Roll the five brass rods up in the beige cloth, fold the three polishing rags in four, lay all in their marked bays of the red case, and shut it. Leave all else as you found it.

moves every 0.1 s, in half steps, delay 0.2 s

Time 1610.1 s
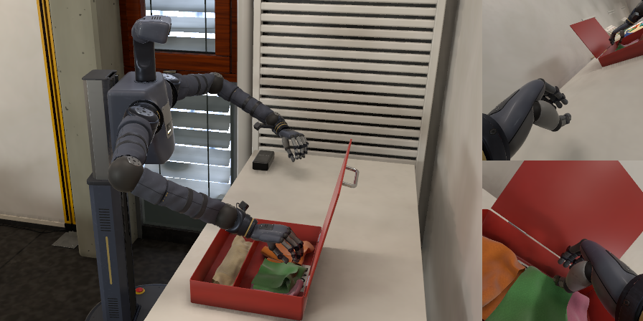C522 R534714597550586488584449481024t515527624i521566625m504566625r487567622l472569610e423646586 L554709774522581445454558567019t515470624i521437626m504437625r487436622l472434609e470652850

hold
hold
R496486500t500496500i500504500m500504500r500505500l500504500
R492470498500502500500t500488500i500513500m500513500r500512500l500512500
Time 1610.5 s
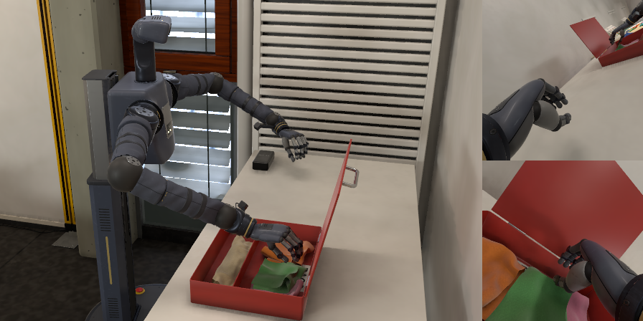C522 R534714597551586489583448481024t515527624i521566625m504566625r487567622l472569610e423645586 L554709774522581445454558567019t515470624i521437626m504437625r487436622l472434609e470652850

R488454495t500488500r500512500l500512500
R485442495500502500500r500509500
R485434495500502500500
R488434491500502500500
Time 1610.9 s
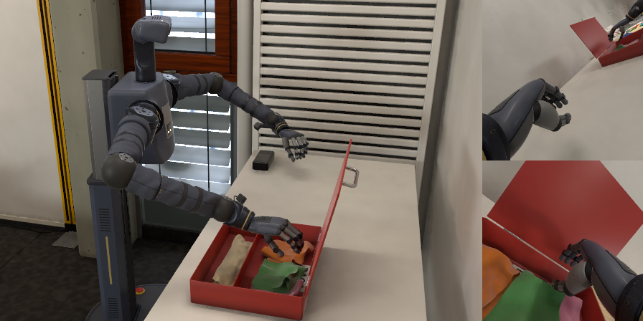C522 R532706596550586488583448480046t515517624i521578625m504578625r487578622l472580610e419644586 L554709774522581445454558567019t515470624i521437626m504437625r487436622l472434609e470652850

R491432489500502500500
R493432488
R494430485500502500500
R495428482
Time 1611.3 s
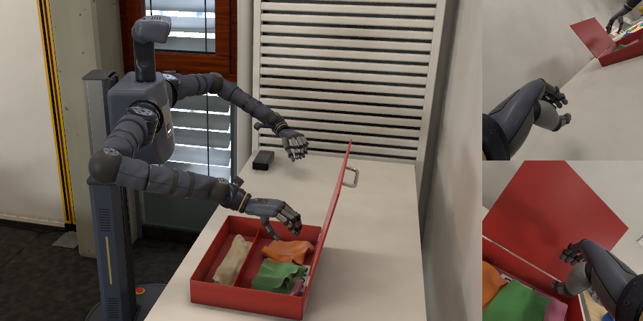C522 R530691594550586487583448478050t515515624i521579625m504579625r487580622l472581610e411640586 L554709774522581445454558567019t515470624i521437626m504437625r487436622l472434609e470652850

R498424480
R500422477e484500500
R503420473499500498500e490500503
R504418470e498496501
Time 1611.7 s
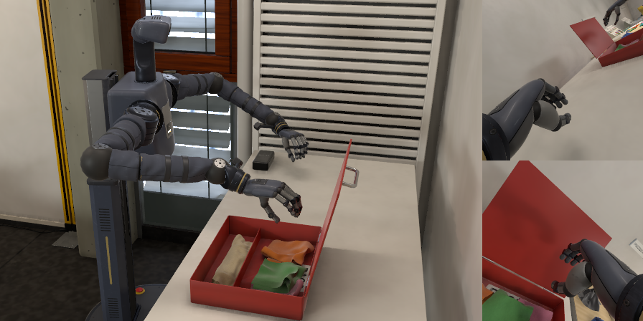C522 R529675590550586487583448478050t515515624i521579625m504579625r487580622l472581610e406638587 L554709774522581445454558567019t515470624i521437626m504437625r487436622l472434609e470652850

R505420469
R508420470
R509428472
R511432471499500498500
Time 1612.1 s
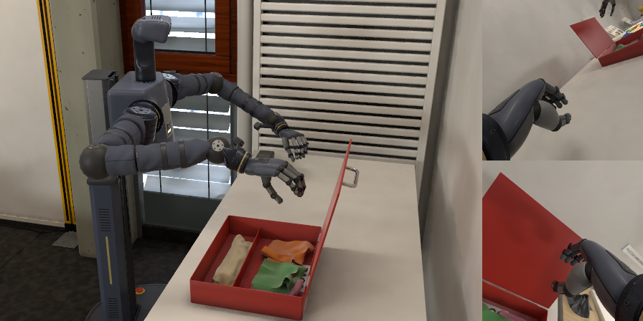C522 R530657583551585486582447478050t515515624i521579625m504579625r487580622l472581610e406637587 L554709774522581445454558567019t515470624i521437626m504437625r487436622l472434609e470652850

R513438467
R518442467
R526444465
R532448463
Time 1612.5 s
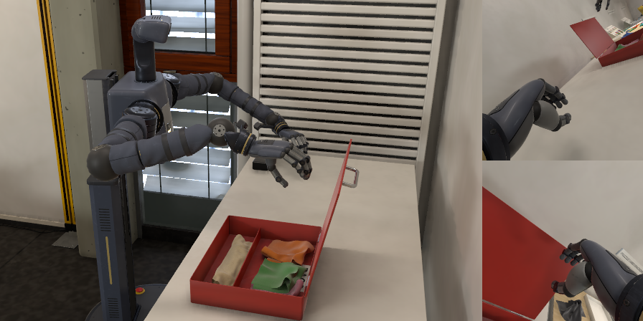C522 R533642576551585486582447478050t515515624i521579625m504579625r487580622l472581610e411638587 L554709774522581445454558567019t515470624i521437626m504437625r487436622l472434609e470652850

R536456466
R539464471
R538476478
R538488485
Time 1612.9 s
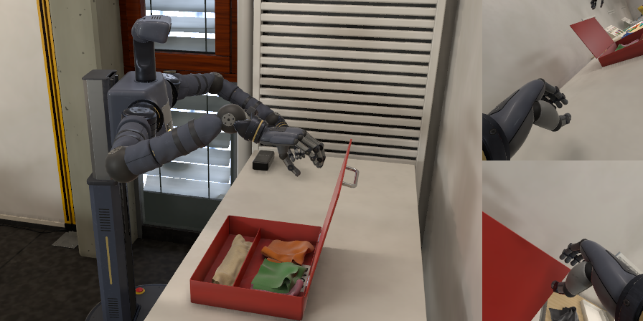C522 R540632569551585487582447478050t515515624i521579625m504579625r487580622l472581610e422639586 L554709774522581445454558567019t515470624i521437626m504437625r487436622l472434609e470652850

R538494490
R534496492
R528498493
R519498494
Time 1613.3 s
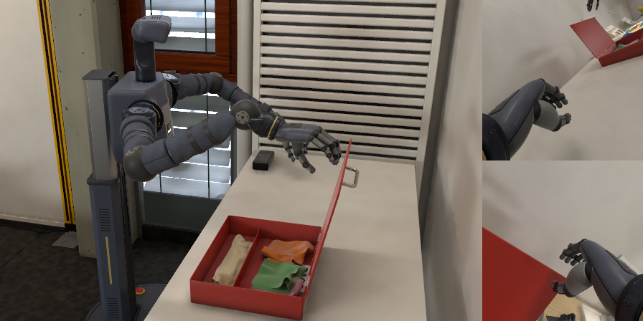C522 R549629566551585487582447478050t515515624i521579625m504579625r487580622l472581610e434639588 L554709774522581445454558567019t515470624i521437626m504437625r487436622l472434609e470652850

R510498497
hold
hold
R505508497
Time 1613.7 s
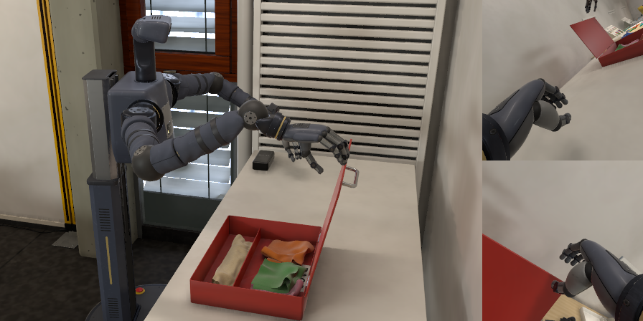C522 R552629564551585486582447478050t515515624i521579625m504579625r487580622l472581610e439639589 L554709774522581445454558567019t515470624i521437626m504437625r487436622l472434609e470652850

R513516495
R520526495
R520534495
R512536498
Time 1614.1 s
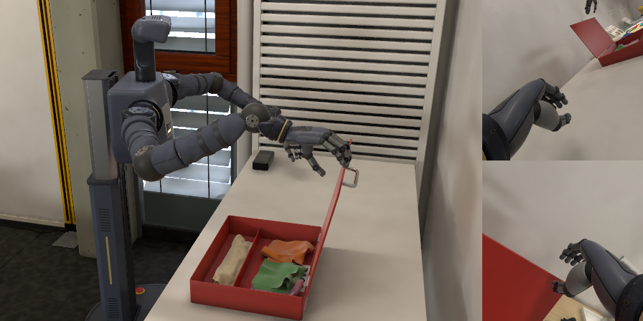C522 R554631564551585486582447478050t515515624i521579625m504579625r487580622l472581610e440639589 L554709774522581445454558567019t515470624i521437626m504437625r487436622l472434609e470652850

R504538500
R500538500
R496540500
R494532501
